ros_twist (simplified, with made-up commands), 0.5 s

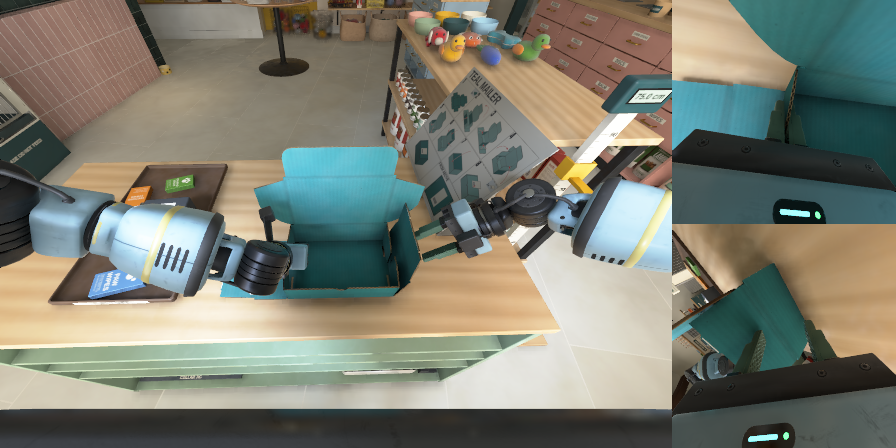R 506 -185 86, 0 77 -64, -27 -62 -74, 55. L 541 110 31, 67 -4 -74, -7 -100 0, 2. Base. Head 0 50. Camera 196 0 538, 64 0 -77, 0 -100 0

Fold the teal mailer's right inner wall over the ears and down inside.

right_twist: {linear: {x: -0.002, y: 0.106, z: -0.021}, angular: {x: -0.31, y: -0.16, z: 0.05}}
right_gripper: {position: 0.055}
left_twist: {linear: {x: 0.000, y: 0.000, z: 0.000}, angular: {x: 0.00, y: 0.00, z: 0.00}}
left_gripper: {position: 0.000}
cmd_vel: {linear: {x: 0.000, y: 0.000}, angular: {z: 0.000}}
head: {pan: 0.00, tilt: 0.00}
